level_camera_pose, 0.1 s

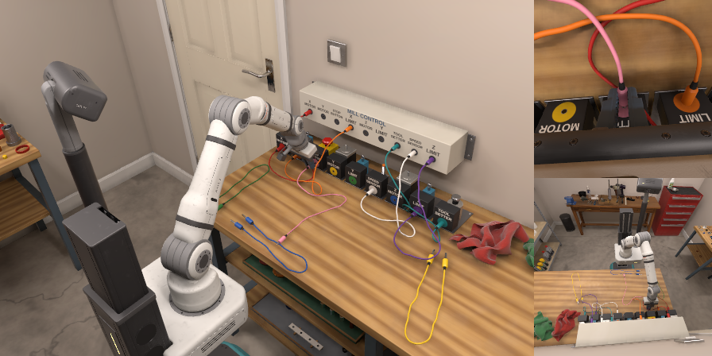R 62 1074 1543, 27 93 26, -69 0 72, 11. Base. Camera 1110, -5 59 81, 100 9 0
R515769636527593526431500572011 B500500500

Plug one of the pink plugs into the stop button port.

R516768637527592527431500572000
